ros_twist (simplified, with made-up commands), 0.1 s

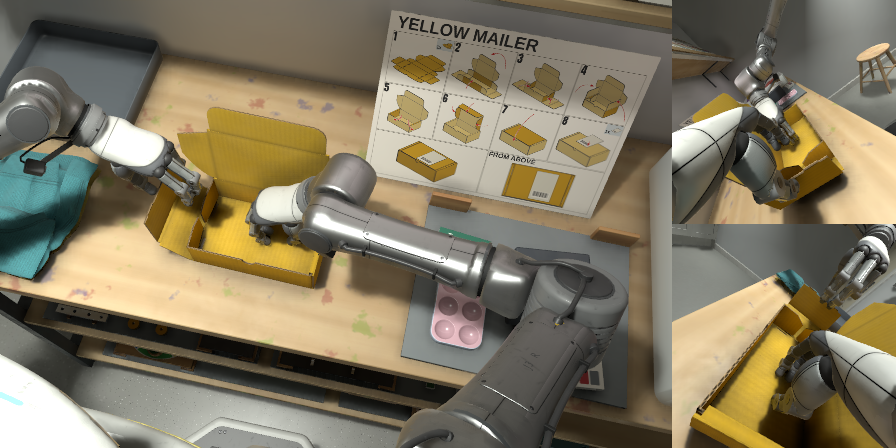R 513 -23 19, 1 0 -100, 5 100 0, 26, tips 15 30 134, 26 71 136, 7 72 135, -11 43 71. L 511 155 118, 0 -22 -97, 3 97 -22, 55, tips 13 -17 133, 26 -88 136, 7 -88 135, -11 -43 71. Base. Camera 101 -188 969, 43 7 -90, 20 -98 2

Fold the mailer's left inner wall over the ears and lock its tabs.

right_twist: {linear: {x: 0.001, y: -0.003, z: -0.001}, angular: {x: 0.00, y: 0.00, z: 0.00}}
right_gripper: {position: 0.028}
right_thumb: {thumb_x: 0.000, thumb_y: 0.000, thumb_z: 0.000}
right_index: {index_x: 0.000, index_y: 0.000, index_z: 0.000}
right_middle: {middle_x: 0.000, middle_y: 0.000, middle_z: 0.000}
right_ring: {ring_x: 0.000, ring_y: 0.000, ring_z: 0.000}
left_twist: {linear: {x: 0.000, y: 0.158, z: 0.085}, angular: {x: -0.32, y: 0.01, z: 0.01}}
left_gripper: {position: 0.057}
left_thumb: {thumb_x: 0.000, thumb_y: 0.000, thumb_z: 0.000}
left_index: {index_x: 0.000, index_y: 0.000, index_z: 0.000}
left_middle: {middle_x: 0.000, middle_y: 0.000, middle_z: 0.000}
left_ring: {ring_x: 0.000, ring_y: 0.000, ring_z: 0.000}
cmd_vel: {linear: {x: 0.000, y: 0.000}, angular: {z: 0.00}}
